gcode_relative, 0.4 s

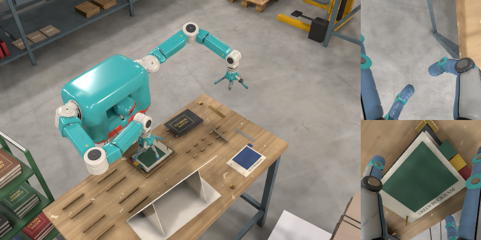R 341 -49 77, 2 2 -100, -100 5 -1, 126, tips 0 -73 123, 94 0 111, 0 72 124, -96 0 109. L 354 634 63, 0 -1 -100, 45 -89 1, 33, tips 0 24 112, 96 0 109, 0 -23 111, -96 0 109. Base. Camera 1313 -795 1494, -50 50 -71, 74 67 -4

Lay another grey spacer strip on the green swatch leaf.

T1 G91 G1 X11.1 Y20.1 Z19.3 A-0.8 B0.2 C0.2 S126.1
T1 M100 (index) 1.0 0.0 -1.0
T2 G91 G1 X0.0 Y0.0 Z0.0 A0.0 B0.0 C0.0 S33.6
